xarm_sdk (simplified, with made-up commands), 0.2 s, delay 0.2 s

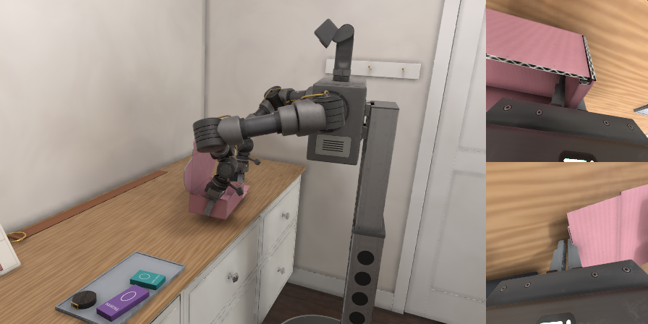R 498 -256 29, 0 23 -97, -1 97 23, 6. L 506 159 62, 36 0 -93, -1 100 0, 9. Base. Camera -19 1547 708, 26 -92 -28, -96 -28 4
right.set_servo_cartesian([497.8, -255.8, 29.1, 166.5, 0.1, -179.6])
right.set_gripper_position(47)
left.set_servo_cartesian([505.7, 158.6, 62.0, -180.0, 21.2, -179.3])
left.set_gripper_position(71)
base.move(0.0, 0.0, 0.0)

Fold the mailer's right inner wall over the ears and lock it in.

right.set_servo_cartesian([497.5, -235.8, 68.0, 172.4, 5.0, -180.1])
right.set_gripper_position(65)
left.set_servo_cartesian([505.4, 156.6, 28.6, -179.6, 21.2, -179.0])
left.set_gripper_position(0)
